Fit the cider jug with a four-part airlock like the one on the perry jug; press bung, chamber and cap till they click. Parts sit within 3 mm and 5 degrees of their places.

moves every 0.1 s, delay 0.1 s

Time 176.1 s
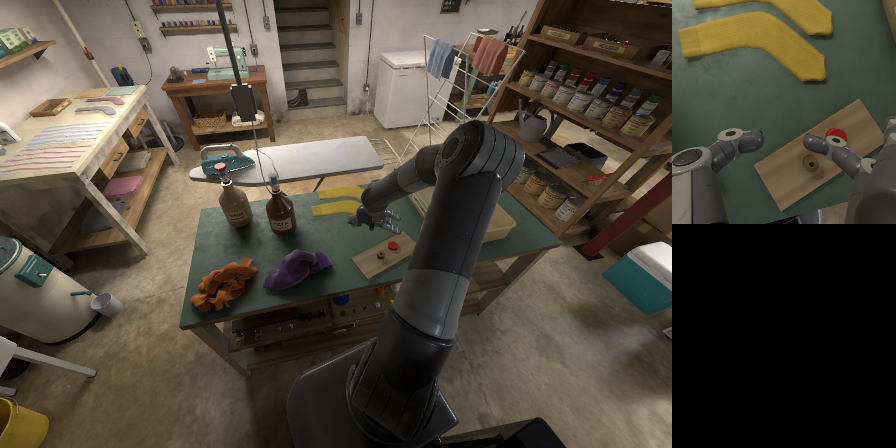C546 R536691435502592540600501493047t500464658i530624657m500534660r470624657e556554345

R546526488498507499500
R545525489499507499500
R540522490499506500500
R531516493500505500500
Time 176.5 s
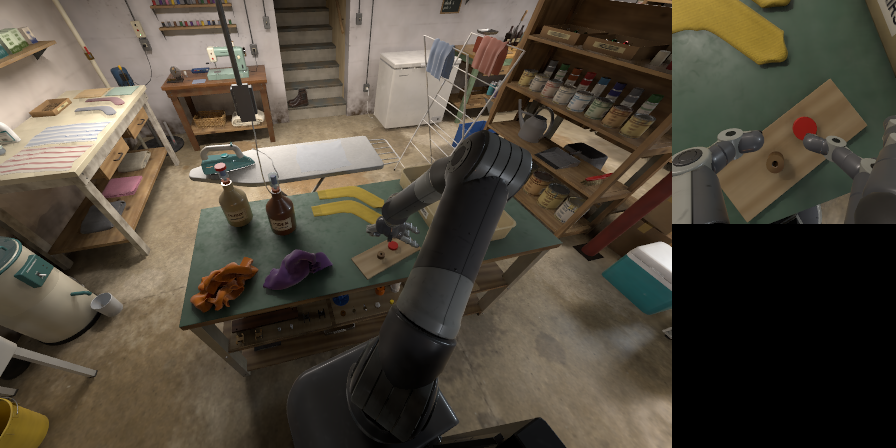C546 R553701430506593537599500484047t500464658i530624657m500534660r470624657e562558346

R522511495500504499500
R510505498
hold
hold
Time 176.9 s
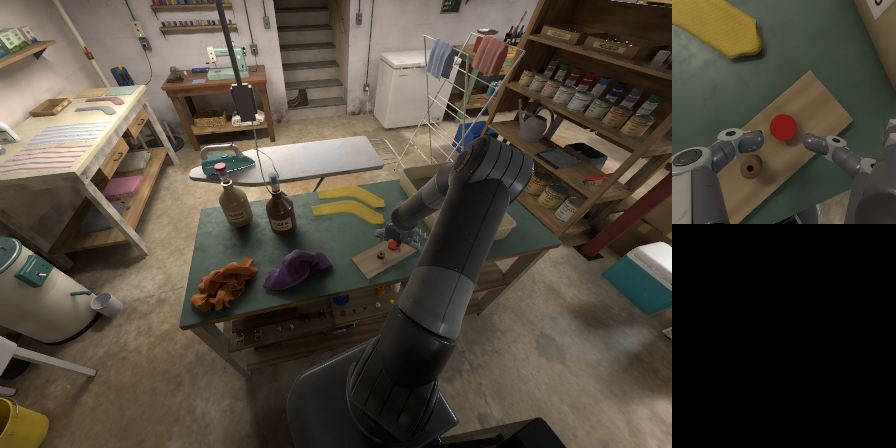C546 R564706428508593537598500479047t500464658i530624657m500534660r470624657e565561346

hold
R500506502
R501512504
R500518505
